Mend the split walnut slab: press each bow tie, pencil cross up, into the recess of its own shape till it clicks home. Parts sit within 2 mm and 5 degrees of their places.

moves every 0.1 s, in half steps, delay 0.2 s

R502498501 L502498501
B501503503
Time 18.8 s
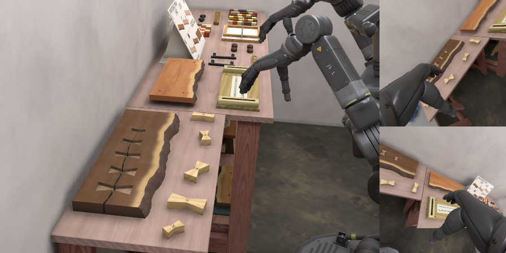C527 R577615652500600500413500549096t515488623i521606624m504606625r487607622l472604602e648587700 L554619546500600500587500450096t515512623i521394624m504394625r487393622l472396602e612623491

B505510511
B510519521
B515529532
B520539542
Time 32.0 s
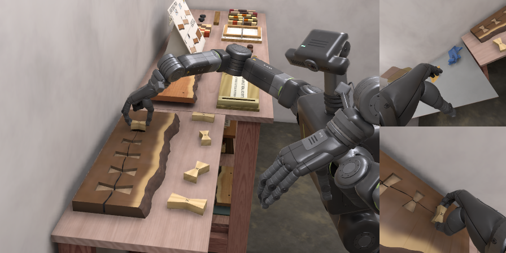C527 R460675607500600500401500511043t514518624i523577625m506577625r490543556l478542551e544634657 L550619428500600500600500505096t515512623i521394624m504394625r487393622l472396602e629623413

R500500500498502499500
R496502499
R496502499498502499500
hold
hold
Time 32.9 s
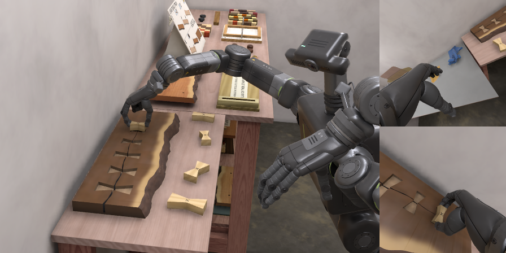C527 R459675606500600499401501512043t514518624i523577625m506577625r490543556l478542551e543635656 L550619428500600500600500505096t515512623i521394624m504394625r487393622l472396602e629623413

R501500502
hold
R501504502
R501506502
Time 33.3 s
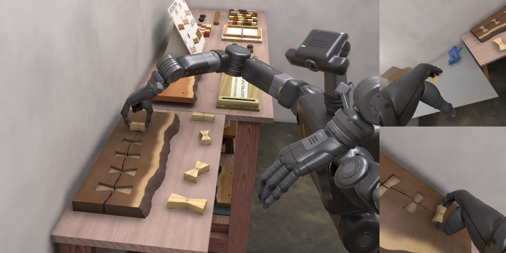C527 R459676606500600499401501512043t515518624i524577625m507577625r490543556l478542551e543635656 L550619428500600500600500505096t515512623i521394624m504394625r487393622l472396602e629623413

R503510503
R504514501e502496501
R502518501e500502500
Re500502500
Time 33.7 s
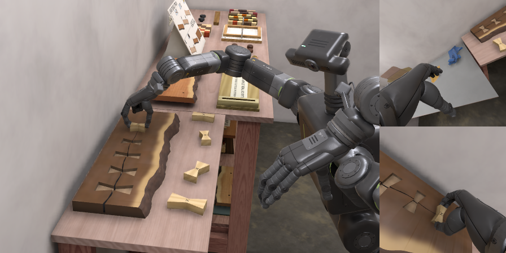C527 R459676606500600499401500512043t515518624i524577625m507577625r490543556l478542551e543635656 L550619428500600500600500505096t515512623i521394624m504394625r487393622l472396602e629623413

R501518502
hold
hold
R501502502
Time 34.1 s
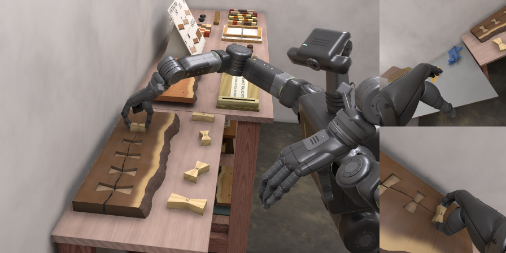C527 R459676606499600499401499512043t514518624i524577625m507577625r490543556l478542551e543634656 L551619428500600500600500505096t515512623i521394624m504394625r487393622l472396602e629623413

R501490502
R499488502502500499500
R499488502504500499500
R502494501
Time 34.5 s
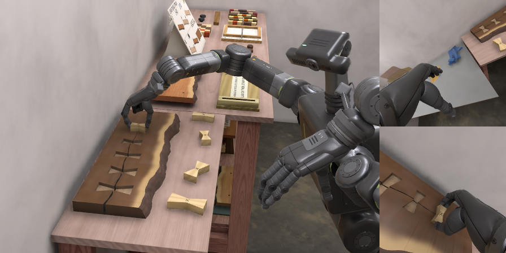C527 R459676606500600499401501512043t515518624i524577625m507577625r490543556l478542551e543634656 L550619428500600500600500505096t515512623i521394624m504394625r487393622l472396602e629623413

R504500501
R502504501
R501506502
R501506502
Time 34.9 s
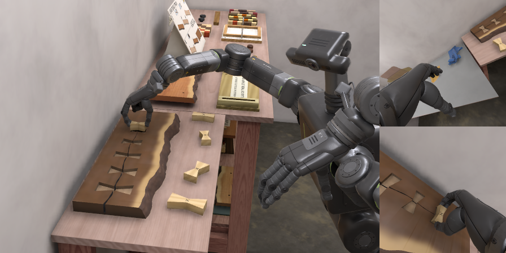C527 R459675606501600501401501512043t515518624i524577625m507577625r490543556l478542551e543633656 L550619428500600500600500505096t515512623i521394624m504394625r487393622l472396602e629623413

R502508501
R502512501
R502516501
hold
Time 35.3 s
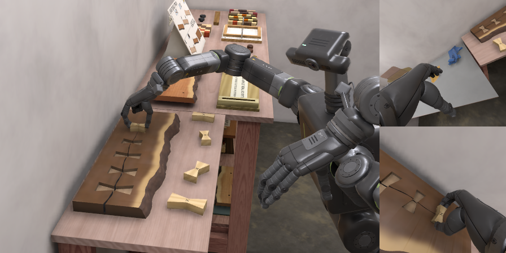C527 R459676606501600501401501512043t515518624i524577625m507577625r490543556l478542551e543634656 L550619428500600500600500505096t515512623i521394624m504394625r487393622l472396602e629623413

R501502502
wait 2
R501510502
R501518502
R501524502
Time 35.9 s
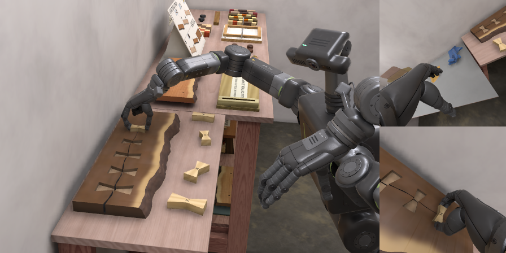C527 R459678606501600501401501512043t515518624i524577625m507577625r490543556l478542551e543635656 L550619428500600500600500505096t515512623i521394624m504394625r487393622l472396602e629623413

R501528502
hold
hold
R501514502
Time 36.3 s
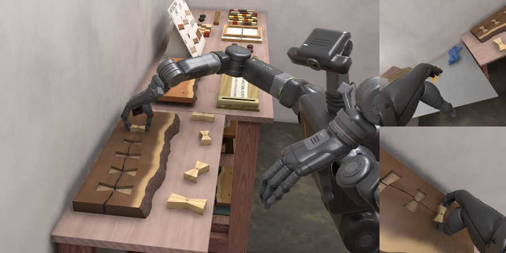C527 R459679606499600501401499512043t514518624i524577625m507577625r490543556l478542551e543635656 L551619428500600500600500505096t515512623i521394624m504394625r487393622l472396602e629623413

R501504502
R501498502
R501494502
R501494502
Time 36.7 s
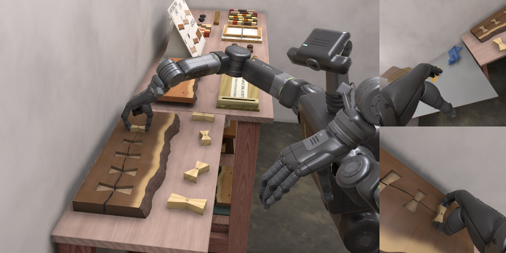C527 R459679606500600501401500512043t514518624i524577625m507577625r490543556l478542551e543635656 L551619428500600500600500505096t515512623i521394624m504394625r487393622l472396602e629623413

hold
R501494502
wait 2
R501496502t502524494i499488498m499488497
R501498502t499500500i499500500m500499500
Rt500499500i500501500m500501500
R501494502t500499500i500502500m500502500
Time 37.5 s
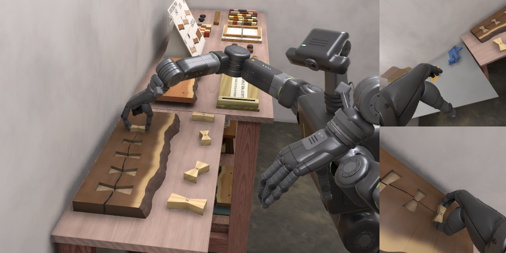C527 R459679606501600501401501512044t515518624i524577625m506577626r490543556l478542551e543635656 L550619428500600500600500505096t515512623i521394624m504394625r487393622l472396602e629623413

R504480501t500499500i500502500m500502500
R508466500500504500500t500499500i500503500m500502500
R520464501500512500500t500491500i500508500m500507500r500500503l500499503
R535472501500522500500t500488500i500512500m500512500r500499504
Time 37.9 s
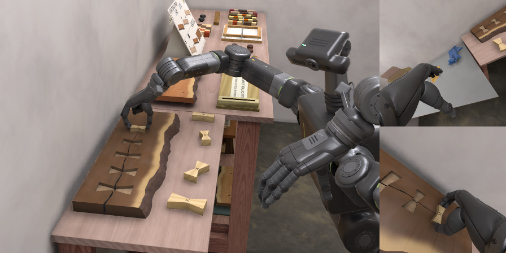C527 R459677606501600501401501512049t515515625i524579625m507579626r490543556l478542551e543635656 L550619428500600500600500505096t515512623i521394624m504394625r487393622l472396602e629623413

R549484502500532500500t500486500i500515500m500515500r500498507l501498506
R557492502499538502500t500492500i500509500m500509500l500499503
R562498502500540500500i500502500m500502500r500500503l500500503e509484504
R562498502500540500500i500498500r500500502l500500502
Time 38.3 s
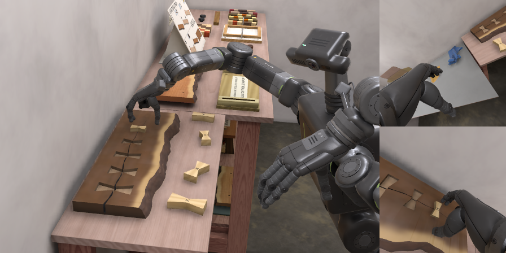C527 R466672606501600501404500528077t515502625i524594626m507593626r490541562l478540555e544632657 L550619428500600500600500505096t515512623i521394624m504394625r487393622l472396602e629623413

R562498502501540498500r500500502
R562498502500540500500
R560500501500540500500r500500502l501500501
R560498501500540500500
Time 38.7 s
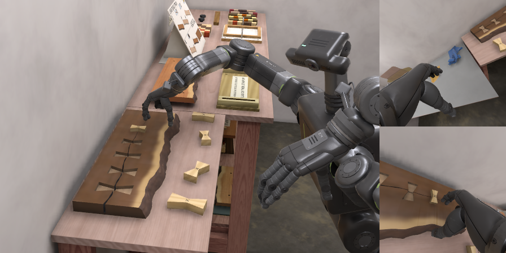C527 R476672606500600501413500549079t515500625i524594626m507593626r490541564l478540558e546630657 L550619428500600500600500505096t515512623i521394624m504394625r487393622l472396602e629623413

R560498501501540498500e500480492
R562498502501540498500l500499501e503468490
R562498502499540498500e505462489
R562498502498540499500e507462489
